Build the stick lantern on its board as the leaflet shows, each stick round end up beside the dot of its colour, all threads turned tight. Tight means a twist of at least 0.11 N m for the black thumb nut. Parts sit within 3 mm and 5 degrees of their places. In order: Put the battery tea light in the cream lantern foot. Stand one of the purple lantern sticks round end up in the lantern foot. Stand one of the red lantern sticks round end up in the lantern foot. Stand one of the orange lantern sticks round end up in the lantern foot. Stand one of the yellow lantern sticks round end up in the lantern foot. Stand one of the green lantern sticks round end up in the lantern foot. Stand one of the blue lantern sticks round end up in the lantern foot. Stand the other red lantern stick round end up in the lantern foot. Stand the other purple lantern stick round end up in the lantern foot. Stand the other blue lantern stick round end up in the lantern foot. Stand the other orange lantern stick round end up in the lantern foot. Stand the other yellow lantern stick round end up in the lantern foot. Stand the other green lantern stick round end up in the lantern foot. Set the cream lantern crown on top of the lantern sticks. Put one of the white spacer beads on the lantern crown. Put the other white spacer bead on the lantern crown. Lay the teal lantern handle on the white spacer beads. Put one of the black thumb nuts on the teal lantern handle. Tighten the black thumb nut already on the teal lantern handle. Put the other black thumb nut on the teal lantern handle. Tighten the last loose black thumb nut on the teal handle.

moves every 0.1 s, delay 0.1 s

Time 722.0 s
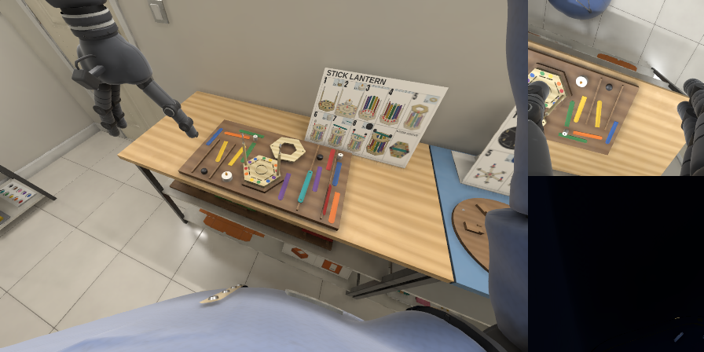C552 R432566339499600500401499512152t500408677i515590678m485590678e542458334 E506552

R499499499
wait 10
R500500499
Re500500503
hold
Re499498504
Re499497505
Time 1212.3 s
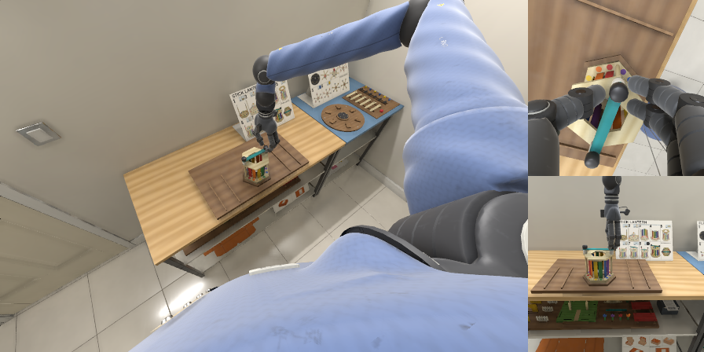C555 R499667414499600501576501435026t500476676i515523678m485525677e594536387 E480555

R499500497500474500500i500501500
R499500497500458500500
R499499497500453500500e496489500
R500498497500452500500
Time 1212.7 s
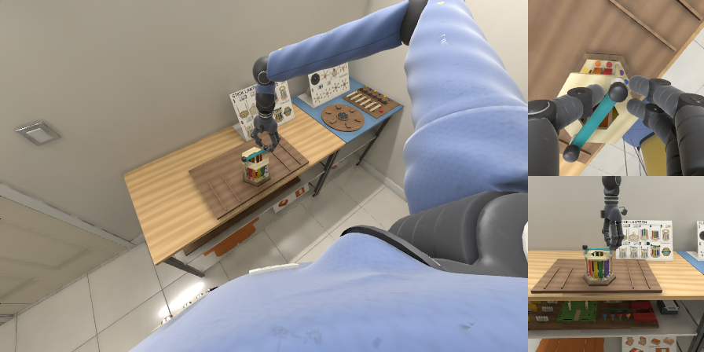C555 R499667413499600501594501466027t500474677i515524678m485524678e593535387 E480555

R500498497500452500500
R500498497501452500500
R500499497501452500500e495488500
R500500498500452499500
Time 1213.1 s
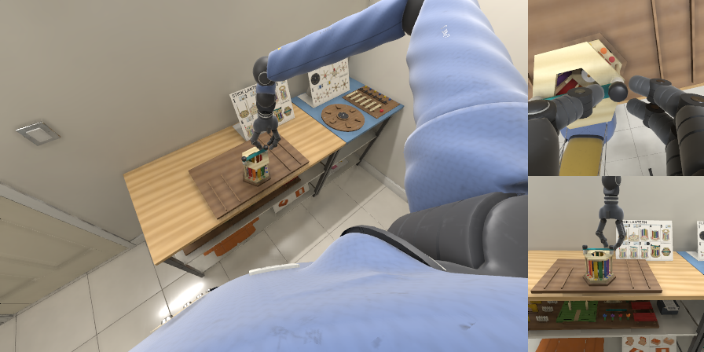C555 R499667413499600501592500538027t500474677i515524678m485524678e592529387 E480555

R500500498500463499500
R500502498500482500500
hold
R500500499
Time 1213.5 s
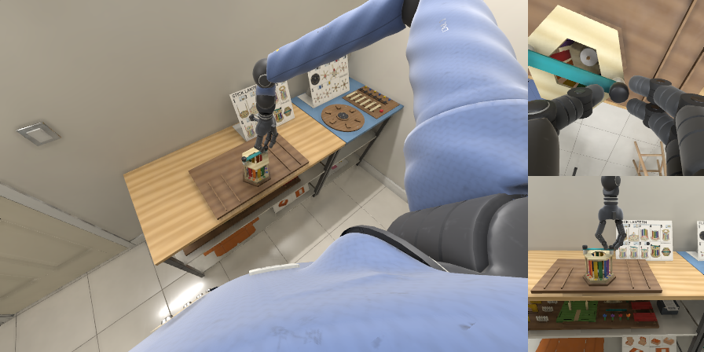C555 R499668412499600501561499579027t500474677i515524678m485524678e589525387 E480555

hold
hold
hold
R500501498t500505500i500496500m500496500
Rm500495500
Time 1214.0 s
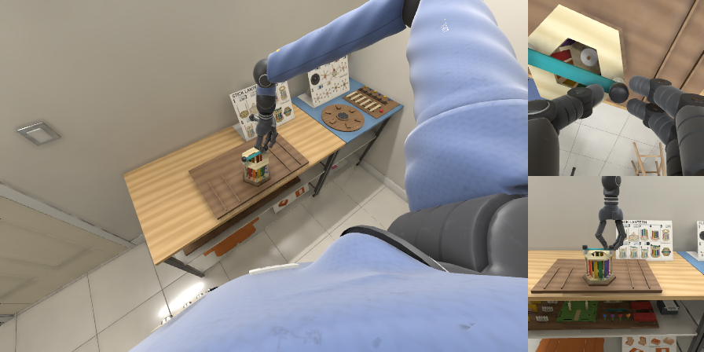C555 R499668413499600501561500580027t500474677i515524678m485524678e589526387 E480555

Rt500505500i500496500m500495500
R500501499t500506500i500496500m500495500
Rt500506500i500501500m500495500
Rt500506500i500501500m500499500
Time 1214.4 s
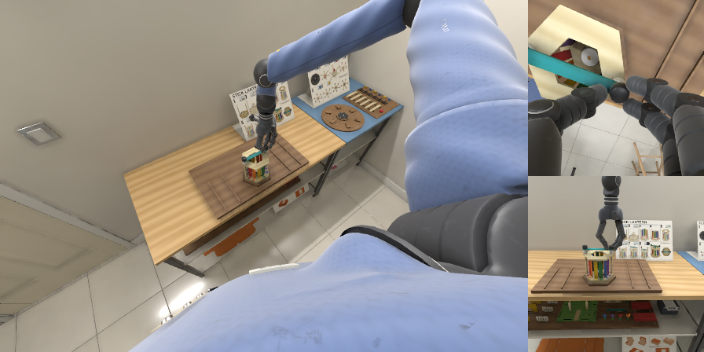C555 R499668413499600501561500580018t500479677i515521678m485519678e590526387 E480555

Rt500506500
Rt500503499i500498500m500497499
Rt500508496i500493498m500491497
Rt500513494i500488496m500486495
R500501499500502499500t500515493i500488496m500486495
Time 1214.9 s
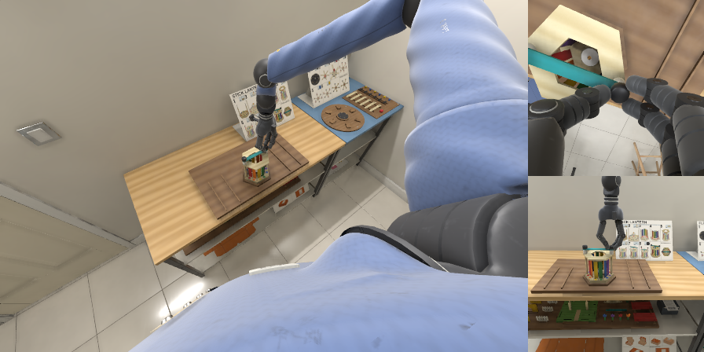C555 R499668413499600501561500580014t500483676i515520678m485518678e590526387 E480555

R500500499500509499500
R499500499501515500500
R499500499501518500500
R499500499500519500500
